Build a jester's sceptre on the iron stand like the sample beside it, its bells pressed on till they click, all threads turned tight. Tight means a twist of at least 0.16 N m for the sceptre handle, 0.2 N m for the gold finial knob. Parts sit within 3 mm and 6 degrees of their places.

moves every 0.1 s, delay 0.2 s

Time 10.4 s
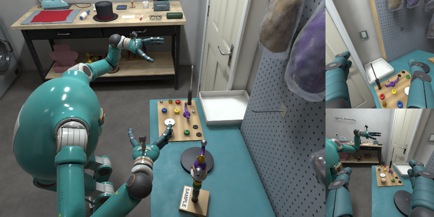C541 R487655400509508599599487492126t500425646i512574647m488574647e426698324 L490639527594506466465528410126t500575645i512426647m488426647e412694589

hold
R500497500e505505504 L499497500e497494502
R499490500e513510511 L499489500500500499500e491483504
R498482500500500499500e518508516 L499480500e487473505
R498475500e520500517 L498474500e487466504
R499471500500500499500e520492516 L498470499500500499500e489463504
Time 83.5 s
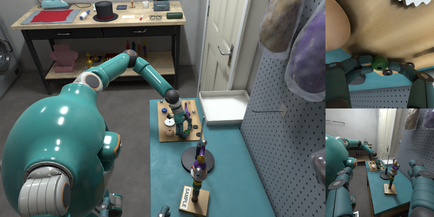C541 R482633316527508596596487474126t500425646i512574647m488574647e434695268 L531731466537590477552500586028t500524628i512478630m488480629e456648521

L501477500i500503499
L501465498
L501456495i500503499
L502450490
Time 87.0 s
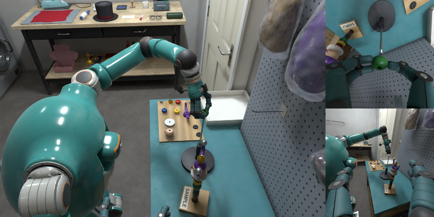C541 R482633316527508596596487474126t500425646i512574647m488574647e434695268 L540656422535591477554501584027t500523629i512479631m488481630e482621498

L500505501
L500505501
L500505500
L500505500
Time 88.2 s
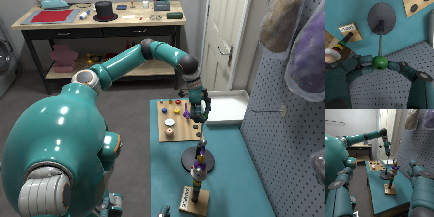C541 R482633316527508596596487474126t500425646i512574647m488574647e434695268 L541662423533592478554501584027t500523629i512479631m488481630e483624498

L500510500
L500522499
L500532499
L500539499
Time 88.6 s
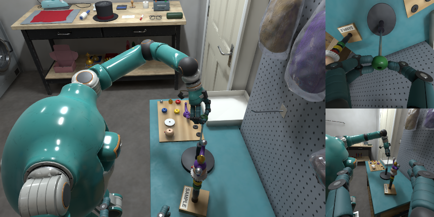C541 R482633316527508596596487474126t500425646i512574647m488574647e434695268 L541665423533592478554501584027t500523629i512479631m488481630e483625498

L500540499
L500541499
L500541499
L500539498i500504498e501516499
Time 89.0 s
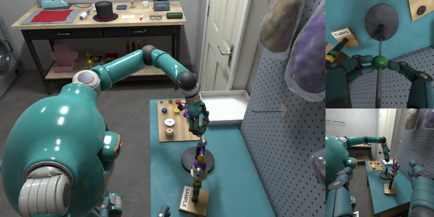C541 R482633316527508596596487474126t500425646i512574647m488574647e434695268 L541682423533592477554501584026t500524629i512479631m488481630e483632500

L500535498t500497499
L500528498m500501500
L500521499t500497499i500502499
L500512499t500499500i500501500
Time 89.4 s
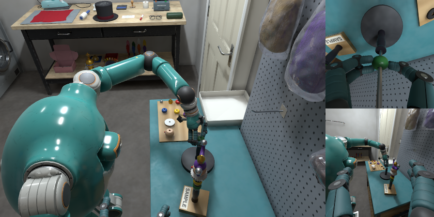C541 R482633316527508596596487474126t500425646i512574647m488574647e434695268 L541698422533592477554502584026t500524629i512480630m488482630e483640500

L500505499t500501500i500499500m500499500
Lt500502500i500498500m500497500
L501500499t500503500i500496500m500496500
Lt500504500i500495500m500495500
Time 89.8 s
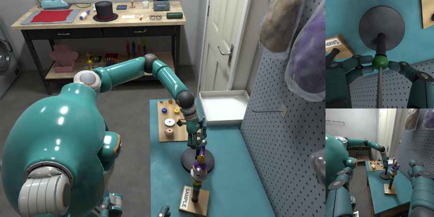C541 R482633316527508596596487474126t500425646i512574647m488574647e434695268 L541702422533592477554502584028t500525629i512479630m488481630e483643500

Lt500505500i500494500m500493500
L500499500t500503500m500494500
L499499500t500501500
L497499502t500499500
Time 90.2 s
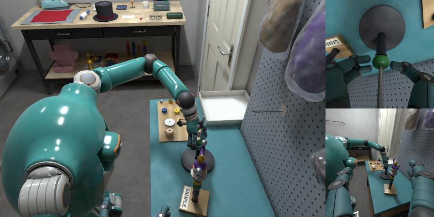C541 R482633316527508596596487474126t500425646i512574647m488574647e434695268 L541702422533592477554502584039t500530629i512474630m488475630e483643499

L494497504
L488494508
L483492514501500501500
L486493520502500503500
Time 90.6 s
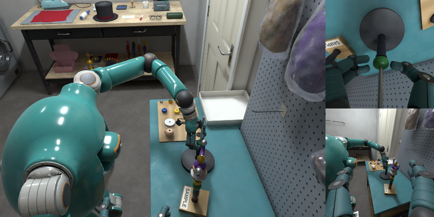C541 R482633316527508596596487474126t500425646i512574647m488574647e434695268 L539701423533592477554502584041t500530629i512472630m488472630e482643500

L495495526503500505500t500499500
L507500537505500509500t500497500i500501500m500501500
L516504547508500512500t500499500i500500501m500500501
L521512551509501513500t500498500i500501500m500501500
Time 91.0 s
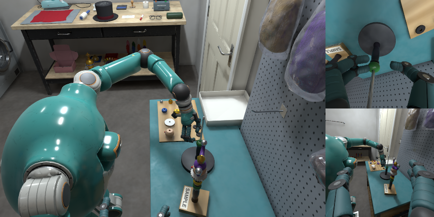C541 R482633316527508596596487474126t500425646i512574647m488574647e434695268 L535699433528594481554501584040t500529629i512472630m488472630e477640506

L522521551509501513500t500501500e509502492
L519529545508501512500i500501500
L515532537507500509500t500501500
L509531525505500506500
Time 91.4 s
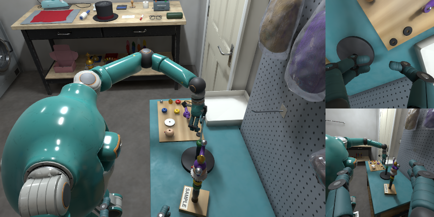C541 R482633316527508596596487474126t500425646i512574647m488574647e434695268 L543706455509599493554501584038t500528629i512472630m488473630e478639505

L505526513503500503500
L503518505
L501510501
L500504500
